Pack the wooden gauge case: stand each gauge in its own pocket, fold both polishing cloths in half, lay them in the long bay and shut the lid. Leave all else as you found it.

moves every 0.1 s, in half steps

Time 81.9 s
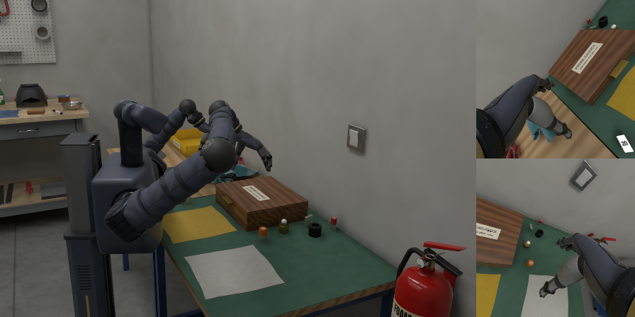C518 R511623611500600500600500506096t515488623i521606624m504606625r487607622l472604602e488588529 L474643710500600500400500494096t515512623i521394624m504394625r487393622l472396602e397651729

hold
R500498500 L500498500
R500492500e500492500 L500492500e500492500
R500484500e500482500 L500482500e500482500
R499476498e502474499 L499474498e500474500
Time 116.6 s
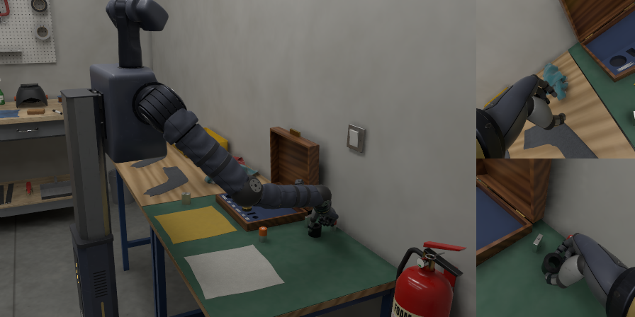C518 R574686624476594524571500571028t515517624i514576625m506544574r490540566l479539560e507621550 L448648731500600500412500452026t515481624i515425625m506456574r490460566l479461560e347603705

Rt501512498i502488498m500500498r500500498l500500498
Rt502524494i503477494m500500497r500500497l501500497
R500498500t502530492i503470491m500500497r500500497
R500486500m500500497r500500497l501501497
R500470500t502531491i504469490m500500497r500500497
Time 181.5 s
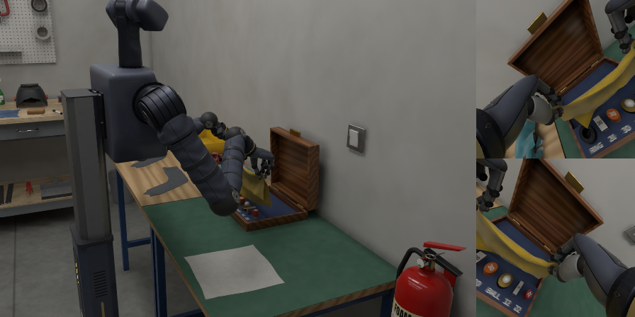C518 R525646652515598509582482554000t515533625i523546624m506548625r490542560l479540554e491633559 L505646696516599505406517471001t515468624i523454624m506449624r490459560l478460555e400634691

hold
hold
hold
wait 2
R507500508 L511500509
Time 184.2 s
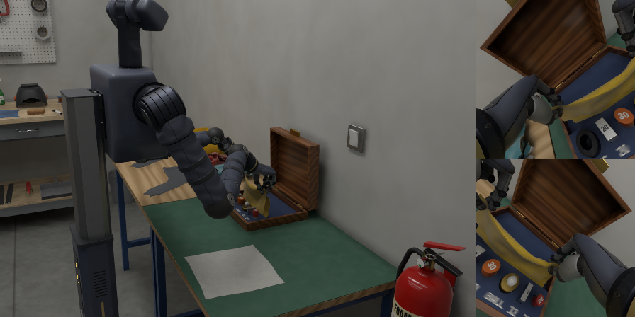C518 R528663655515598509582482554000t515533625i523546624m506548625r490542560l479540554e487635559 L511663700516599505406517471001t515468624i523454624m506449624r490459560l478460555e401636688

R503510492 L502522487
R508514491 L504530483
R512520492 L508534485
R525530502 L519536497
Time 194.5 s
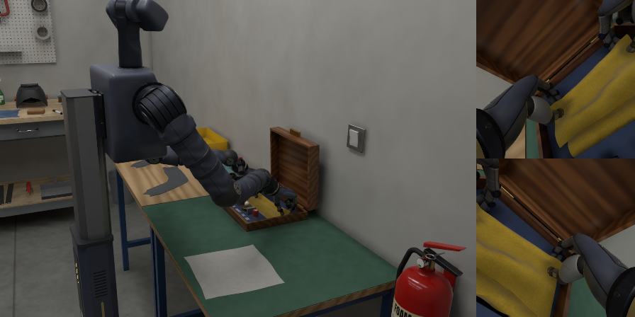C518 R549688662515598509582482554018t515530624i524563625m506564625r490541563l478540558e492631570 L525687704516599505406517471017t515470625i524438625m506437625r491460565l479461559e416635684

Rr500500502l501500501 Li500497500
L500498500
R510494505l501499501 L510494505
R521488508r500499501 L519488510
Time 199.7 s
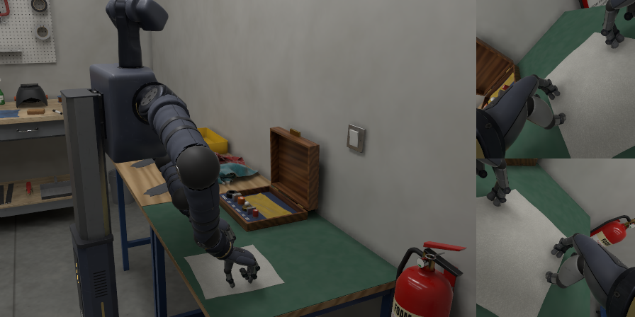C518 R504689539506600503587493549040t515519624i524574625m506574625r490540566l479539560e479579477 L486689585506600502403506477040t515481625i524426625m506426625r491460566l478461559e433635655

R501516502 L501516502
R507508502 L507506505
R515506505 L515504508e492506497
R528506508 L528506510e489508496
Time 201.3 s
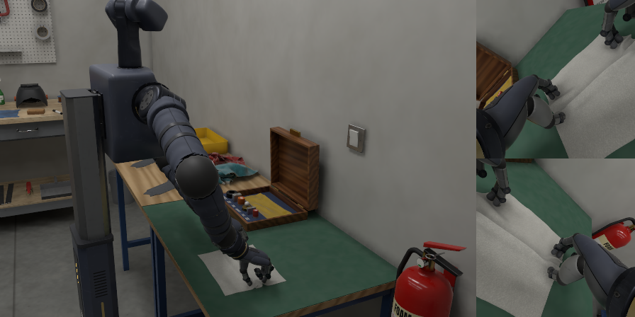C518 R515691543506600503587494549030t515529623i524574625m506574625r490540566l479539560e479584479 L497691589506600501403506477038t515479624i524426625m506426625r491460566l478461559e434635655

Rt500496501 Lt501497499
R501498502t500495501 L501502502
R500492500t500493501 L500494503t501498500
R495484497498500501500t500493501 L496486498501500502500e492504499
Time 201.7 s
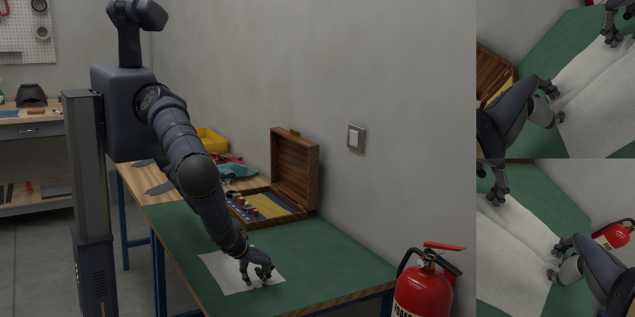C518 R515690543506600503587494549035t515524624i524574625m506574625r490540566l479539560e479583479 L497690589506600501403506477036t515477624i524426625m506426625r491460566l478461559e434635656

R485480495498500504500t500495501 L486480493500500503500t500502500e495502497
R478482496498500504500 L478482490498500504500t500503500e503498500
R476488494497500503500t500498500 L478488490498500504500e504498502
R480494496 L482494492
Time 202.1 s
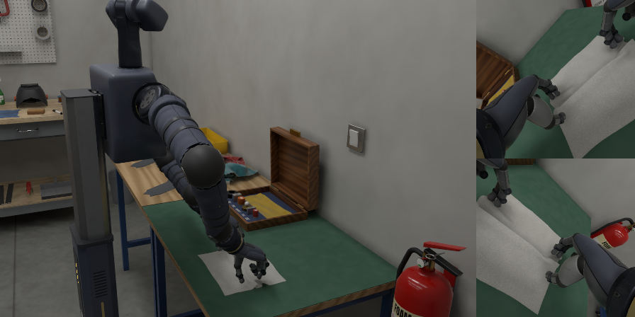C518 R510687542503600501587497549039t515520624i524574625m506574625r490540566l479539560e482578478 L493687587503600501403503477039t515480624i524426625m506426625r491460566l478461559e434635655

R489498496498500501500 L490498495t500501500
hold
R500500500
L500500500
hold
Le518488505
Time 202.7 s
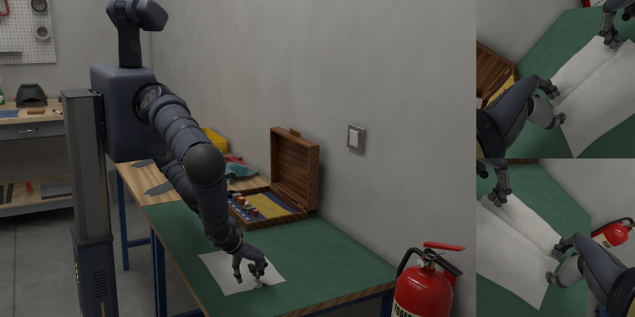C518 R510687542503600501587497549040t515519624i524574625m506574625r490540566l479539560e482577478 L492687587503600501403503477039t515480624i524426625m506426625r491460566l478461559e434635655

Le532480509
R503500500 L500500500e531482508
R510502499t500505500i500498500m500498500r500500499l500500499 L499502496t500495500i500502500m500502500r499499499l500500499e511494498
R517504498t500502500r500500501l500501500 L499504493t500500501i499500500m500499500r499499500l501500500e496502490
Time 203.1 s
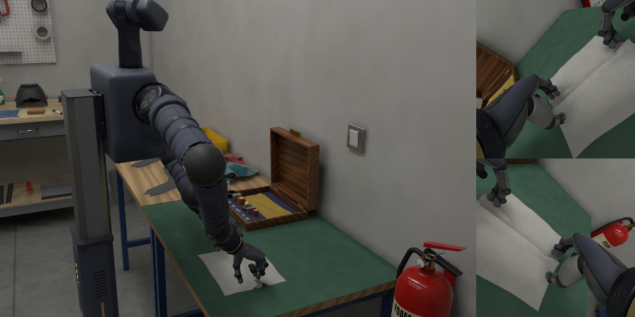C518 R511687542503600501587497549039t515520624i524574625m506574625r490540566l479539560e482577479 L492687586503600501403503477038t515480624i524426625m506426625r490460566l478461559e439632656

R511510498t500504500r500500499l500500499 L498512494t500496500i500502500m500502500r500499499l500500499e498502491
R504518499t500499500m500500501r500500501l500500501 L499518498t499500500i500501500m500500501r500500501l500500501e506498498
R500520500m500499500 L500518500m500501500e510494499
R500516500t500499500 L500516500t500501500e510494499
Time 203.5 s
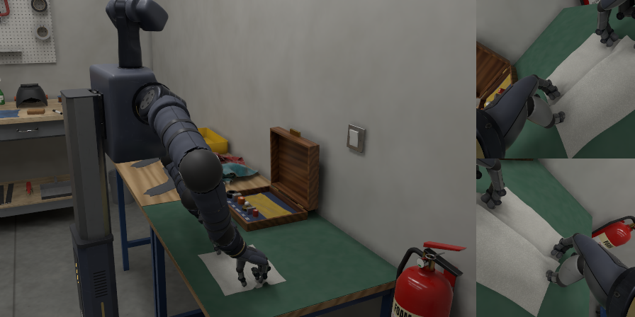C518 R512690541503600501587497549035t515522624i524572625m506573626r490540566l479539560e480581478 L492690585503600501403503477035t515477624i524428625m506427625r490460566l478461559e439632655

R498510501 L500510500
hold
hold
Lt501500500
Rt501504500i500496500m500495500 Lt501496500i500505500m500504500
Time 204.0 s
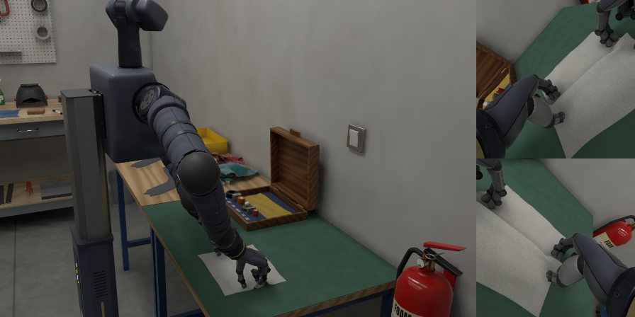C518 R512691541503600501587497549035t514522624i524572625m506572625r490540566l479539560e480582478 L492691585503600500403503477035t515478624i524428625m506428625r490460566l478461560e440631655

hold
Ri500496500 Li500505500m500504500
Rt501504500i500496500m500495500 Lt500495500i500505500m500504500
Rt501504500i500496500 Li500505500m500504500
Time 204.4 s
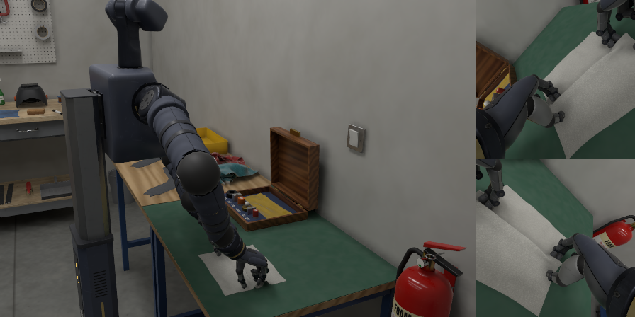C518 R512691541503600501587497549029t514523624i524567625m506566625r490540566l479539560e480582478 L491691585502600500403502477028t515476625i524434625m506432625r490460566l478461560e440631655

Rt501505500i500495500m500495500 Lt500494500i500505500m500504500
Ri500495500m500495500 Lt501493499i500505500m500504500
Rt501506500i500495500m500495500 Lt501493499i500505500m500504500
R503502500t501502500i500495500m500495500 Lt501493499i500505500m500504500
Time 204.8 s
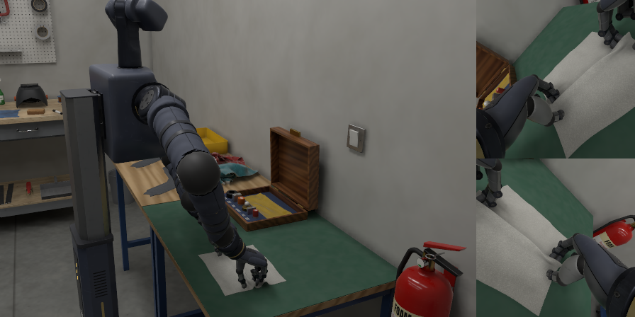C518 R512691541502600501587498549022t514524625i524562625m506561625r490540566l479539560e480582478 L491691585502600500403502477020t515473625i524439625m506437625r490460566l478461560e440631655

Ri500495500m500495500 Li500505500m500504500
Ri500495500m500495500 Lt500494500i500505500m500504500
Ri500495500m500495500 Lt500494500i500506500m500504500
Ri500495500m500495500 Lt500493500i500506500m500505500
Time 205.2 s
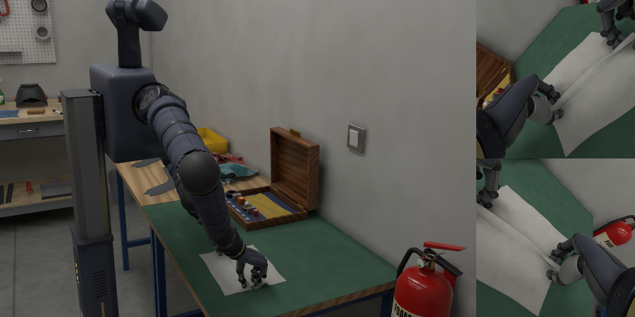C518 R512691541502600501587498549016t514524625i524555626m506554625r490540566l479539560e480582478 L491691585502600500403502477011t515470625i524446626m506442625r490460566l478461560e440631655

Ri500495500m500495500 Lt500491499i500506499m500505500
Ri500494500m500495500 Lt501490499i500505499m500505500
Ri500494499m500496500 Lt501490499m500505500
Rt501510499i499497499m500498499r500500499l500500499 Lt501491499m500505500
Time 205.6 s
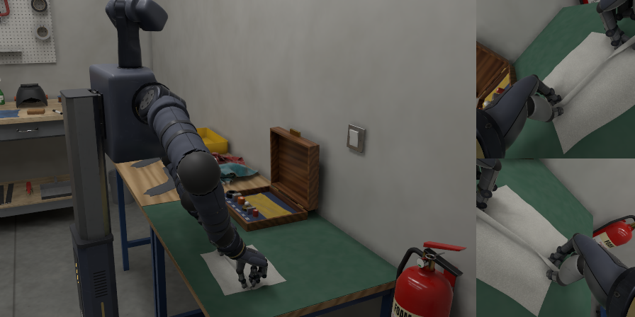C518 R512691541503600501587497549010t514523625i524549625m506548626r490540566l479539560e480582478 L491691585502600500403502477001t514466626i524452625m506448626r490460566l478461560e440631655

Rt501513498i499498499m500497498r500500497l501500497 Lt501492499m500505500
L503504503t501490497i499503499m500503498r500500499l501500499
Rt501509498i500499499r500500497l501500497 Lt501486496i498505498m500504497r500500497l501500497
Rr500500497l500500497
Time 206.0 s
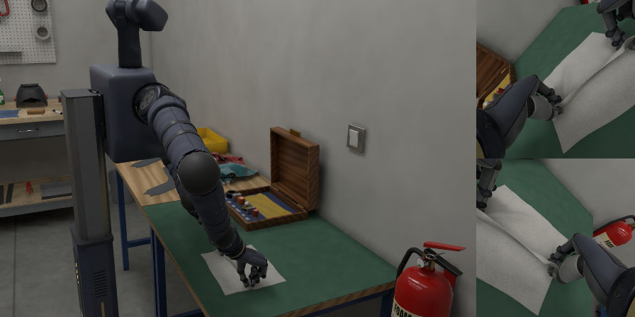C518 R512691541503600501587497549001t515531624i524548625m507547624r490540563l479539557e480582478 L492691585502600500403502477000t515465626i524451625m506449626r490460565l479461559e440631656

Ri499498500r500500497 Lr500500497l501500497
Rl500501498 Li498505498r500500497l500500498
Rr500501498 Ll500499498
R500498500m499498499l500501499 L503498503r500499498l500499498
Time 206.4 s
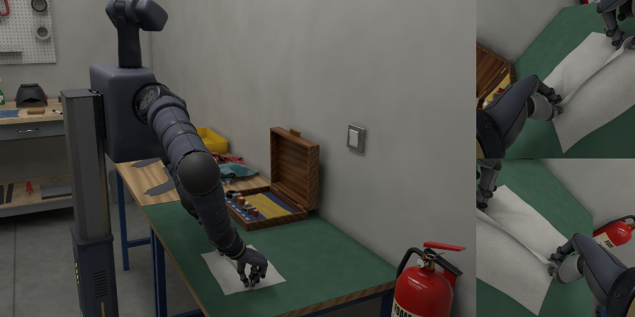C518 R512691541503600501587497549001t515531624i523548625m507547624r490540560l479540554e480582478 L492691585502600500403502477000t515465626i524451625m507449625r490460561l479461555e440631655

R500490500r500501499 L503490503r500499498e493504501
R500480500r500501499 L501480502l500499499e486508499
R500472500 L499474498r500499498l500499499e487506498
R500464500 L499466498e490506498
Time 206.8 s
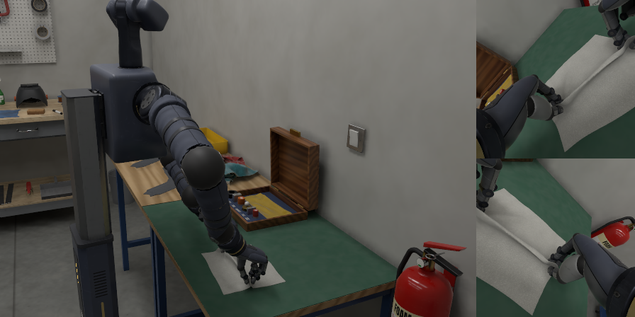C518 R512687541503600501587497549001t515531624i523548625m506547625r490541559l478540554e482577479 L492687585502600501403503477000t515464626i524451625m507449625r490459559l478459554e438632655

R500456503 L499456498e494504500
R500458503502500499500 L500458500502500499500
R500466503 L503466500
R500480500 L502480499
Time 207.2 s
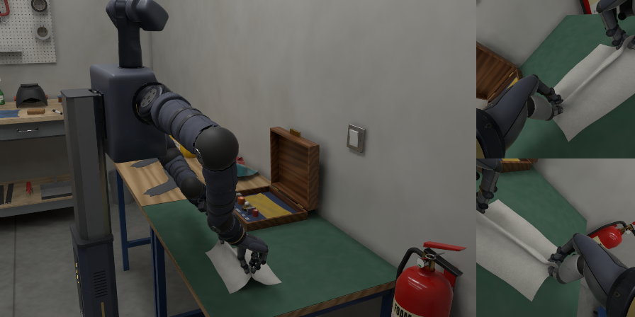C518 R512679542503600501587496549001t515532624i523548625m506547624r490541559l478540554e490567481 L492680585503600501403503477000t515464626i524451625m507449625r490458559l478459553e438632655

R499492498 L499492498
hold
hold
hold
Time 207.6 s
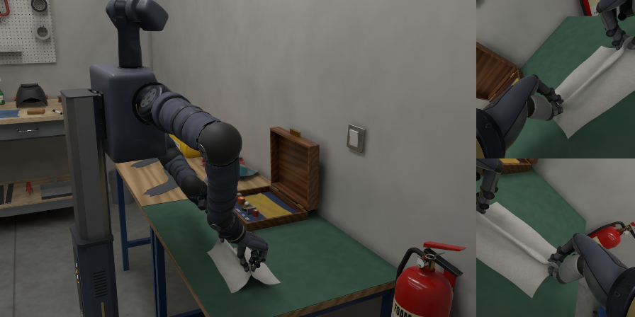C518 R512678542503600502587496549001t515532624i523548625m506547624r490541559l478540554e491566482 L492678585503600501403503477000t515464626i524451625m507449625r490458559l478459553e438632655

hold
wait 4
R508488509500498500500e500492500 L509486508e494504502
R519472518 L520472517500498500500e490506504
R535452531500498500500 L532456531
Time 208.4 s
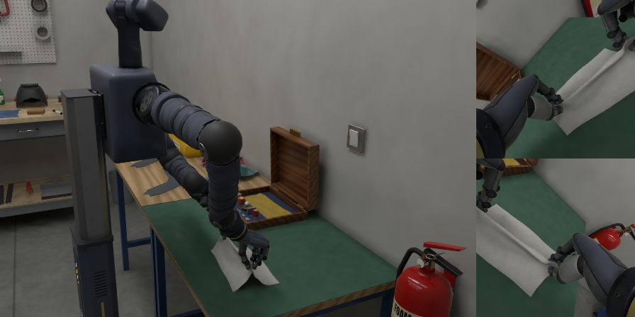C518 R514675543504600502587496549001t515532624i523548625m506547624r490541559l478540554e491564482 L494675587503600501403503477000t515464626i524451625m507449625r490458559l478459553e437633655

R541442538500496500500 L540444540500496500500
R544436544500496500500 L547436544e538472531
R545434546500496500500 L547434544500496500500e543464534
R543438550 L543436550e551452546
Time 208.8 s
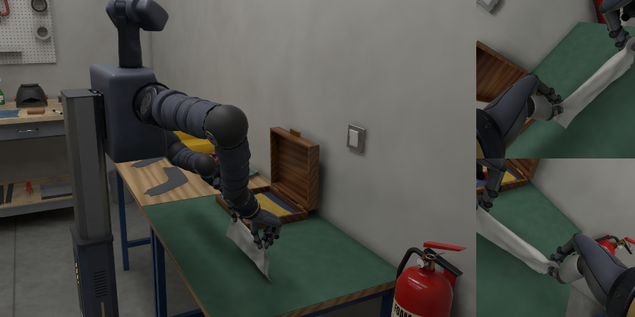C518 R523662552503600502586496552001t515532624i523548625m506547624r490541559l478540554e494556484 L503662596503600501403503474000t515464626i524451625m507449626r490458559l478459553e444628661

R539442557500498500500e500504500 L539442557500498500500e550446557
R531448572502498499500 L532450570500498500500e540442574
R525456584e464630481 L524456582500498500500e519452579
R517466589e456686498 L515464593e494468582
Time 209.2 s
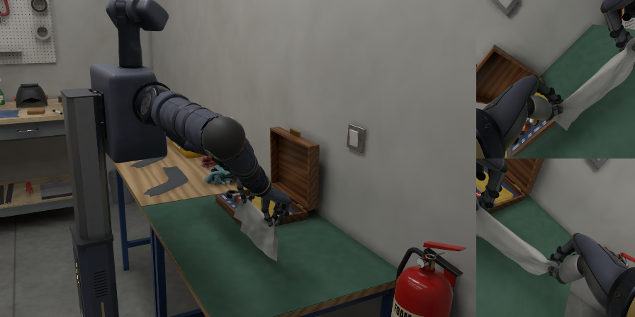C518 R530651567504600502585496552001t515532624i523548625m506547624r490541559l478540554e491568482 L510651610503600501404504473000t515464626i524451625m507449626r490458559l478459553e452617676

R508472597e479692537 L509472596e477478581
R504476602 L507476603500500497500e468480581
R505476610500498497500 L510476608e458486577
R505478612 L507478611
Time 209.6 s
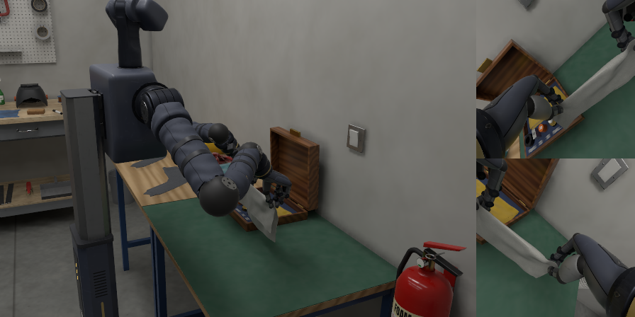C518 R532645588504600503585495553001t515532624i523548625m506547624r490541559l478540554e491604495 L512645632505600501404505473000t515464626i524451625m507449626r490458559l478459553e445612693

R502480612502500496500 L502482609502500499500
R498486608502500496500 L497488606502498496500
R494492603503498495500 L493492602500498494500
R492498600503498495500 L489498600500500494500
